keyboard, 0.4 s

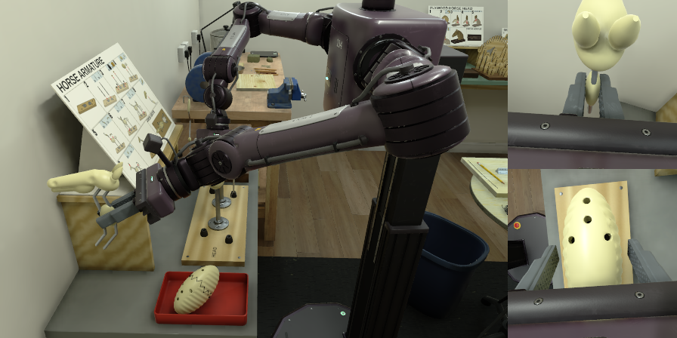R -94 537 934, -1 91 -42, -100 0 2, 79. L -254 412 555, -88 42 -23, -25 0 97, 14. Base. Camera 705, 1 49 87, 100 -2 0

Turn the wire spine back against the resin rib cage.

R> a1 r8 w3 L> x14
